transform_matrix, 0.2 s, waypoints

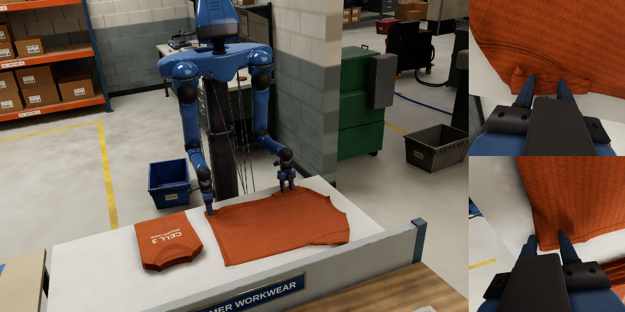R 324 -234 815, 8 0 -100, 99 -13 8, 45. L 335 232 825, 0 0 -100, 8 -100 0, 45. Base. Camera 2067 -624 2022, -85 27 -45, 34 94 -8
right matrix: 0.131 0.988 0.082 0.324 0.991 -0.131 0.001 -0.234 0.012 0.081 -0.997 0.815; gripper: 0.045
left matrix: 0.996 0.084 0.003 0.335 0.084 -0.996 -0.003 0.232 0.002 0.003 -1.000 0.825; gripper: 0.045
base: 0.000 0.000 0.000

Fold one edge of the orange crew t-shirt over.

right matrix: 0.129 0.989 0.078 0.325 0.992 -0.130 0.001 -0.233 0.011 0.078 -0.997 0.810; gripper: 0.035
left matrix: 0.997 0.080 0.000 0.336 0.080 -0.997 -0.004 0.232 0.000 0.004 -1.000 0.825; gripper: 0.035
